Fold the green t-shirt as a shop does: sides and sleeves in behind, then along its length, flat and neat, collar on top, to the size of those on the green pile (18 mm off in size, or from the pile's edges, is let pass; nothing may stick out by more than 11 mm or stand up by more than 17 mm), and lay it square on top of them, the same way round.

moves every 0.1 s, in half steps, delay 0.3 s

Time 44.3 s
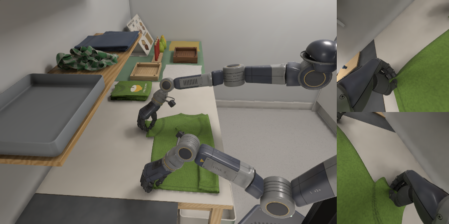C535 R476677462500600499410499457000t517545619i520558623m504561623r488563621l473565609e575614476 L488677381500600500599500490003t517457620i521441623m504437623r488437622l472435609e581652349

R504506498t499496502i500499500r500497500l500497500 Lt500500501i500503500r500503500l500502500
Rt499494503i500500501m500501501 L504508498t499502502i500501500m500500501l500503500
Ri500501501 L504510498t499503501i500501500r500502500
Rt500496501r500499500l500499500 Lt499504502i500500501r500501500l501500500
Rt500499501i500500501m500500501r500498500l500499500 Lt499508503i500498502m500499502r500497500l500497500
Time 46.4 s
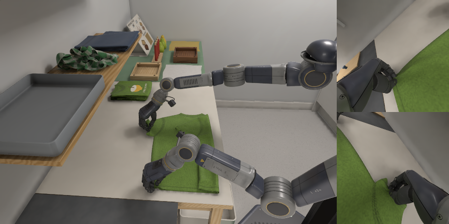C535 R476676462499600499410499457000t516546621i523554625m505553624r488550621l472552609e575614475 L488677381499600500599501490000t516457622i521442625m505443624r488446622l472444609e582652349

Rm500491496l500499500 Lt504468482m500510496l500501500
Rt505529483i497480490 Lr500501500
hold
Ri497479490r500499500 Li499520491
Rm501491496 Li499521491
Lt504467481
Rt505530483 Li493518492m500511495r500501500l501501500
Li491513494
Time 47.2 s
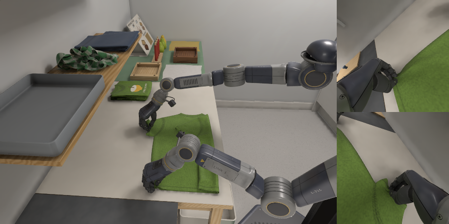C535 R476676462499600499410499457000t515546621i522554625m504553624r488549622l472551609e575614475 L488677381499600500599501490000t518457622i525442625m505443625r488447622l472445609e582652348

Rt505530482m501490495l501499500 Li492514494
Lt506471483i495517492l500501500
hold
Li500519491
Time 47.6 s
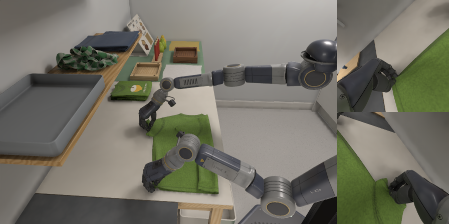C535 R476676463499600499410499457000t515546622i523554625m504553625r488549621l472551609e575614475 L488677381499600500599501490000t513453621i523445624m503442624r488448622l473446609e582652349

hold
Lm502514495
Li497517492
hold
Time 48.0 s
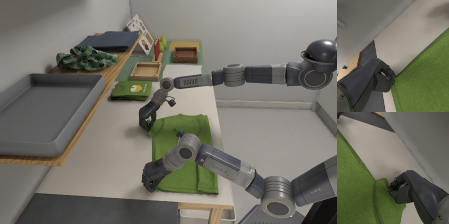C535 R476676463499600499410499457000t516547622i523554625m505553625r488549621l473550609e575614475 L488677381499600500599501490000t510452621i521445625m503441625r488448622l473446609e582652349

hold
R506504496500500500500 L504508498
R506498496500502500500 L504504498
R508488498500504502500 L506498498502500500500
R510478498500504504500 L508490498502500502500
R512472498498504504500 L510484498500498504500r500501500
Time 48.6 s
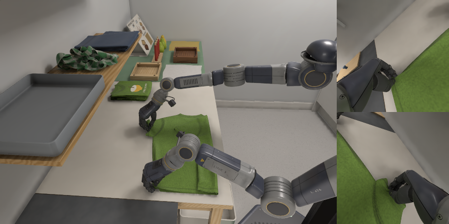C535 R476676462499600499410499457000t516547622i523554625m505553625r488549621l473550609e575614476 L488677381499600500599501490000t511452621i523446624m504441626r488448622l473446609e582652349

R512468498498504506500 L510480498500498504500i496517492
R514468498498504506500 L508482498500500504500
R514470498498504504500 L508484498502500504500
R514472496498508504500 L510484498502500504500
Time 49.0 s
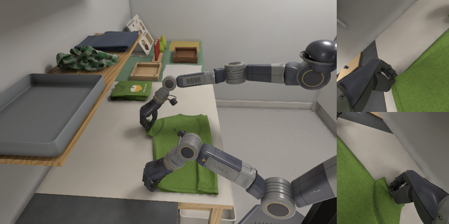C535 R477673462497600499409497460000t516547622i523554625m505553625r488549621l473550609e579613481 L489675381498600500600502490000t511451621i523446624m504440626r488448622l473446609e583653348

R516472496498510506500 L510484498500500504500
R518472496498510506500e522482526 L510486498500500506500
R520472496498510506500 L512488498500500506500
R520472496498510504500 L512486496500500506500
